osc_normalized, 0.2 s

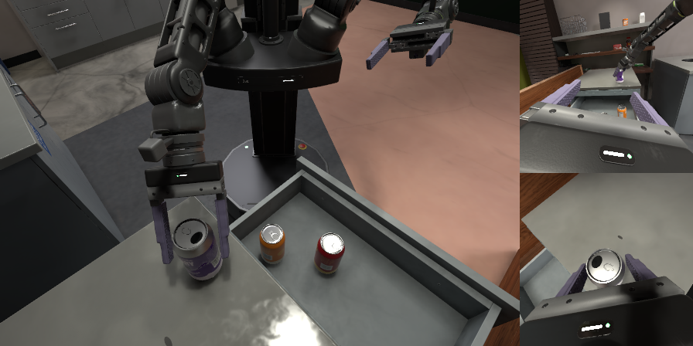R 777 -103 318, 65 8 -76, 13 -99 0, 82. L 389 286 438, 81 -58 -7, -57 -75 -33, 110. Camera 967 33 729, -66 -7 -75, -5 100 -5

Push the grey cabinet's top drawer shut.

[-0.063, -0.009, 0.071, 0.000, 0.000, 0.000, -0.74, 0.000, 0.000, 0.000, 0.000, 0.000, 0.000, -1.00]
